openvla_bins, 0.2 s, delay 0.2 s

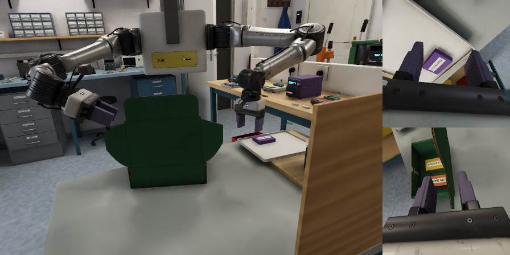R -225 -31 663, 89 41 21, 5 36 -93, 36. L 221 -6 906, 5 94 34, -69 -21 69, 67. Camera 429, -5 -94 -34

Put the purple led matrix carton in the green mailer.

128 128 128 128 128 128 97 148 129 145 129 159 139 181
